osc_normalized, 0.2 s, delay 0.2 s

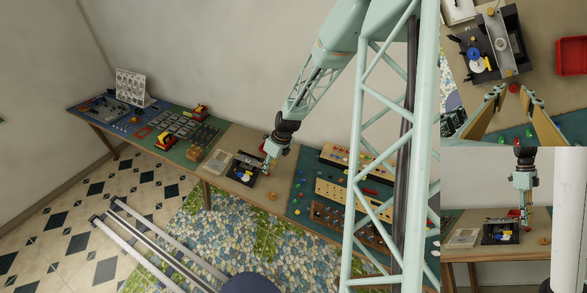R 637 241 69, -1 0 -100, 91 -41 0, 40. Camera 50 249 782, 61 33 -72, 48 -88 0

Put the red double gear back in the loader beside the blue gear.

[0.000, 0.000, -0.064, 0.000, 0.000, 0.000, 0.55]
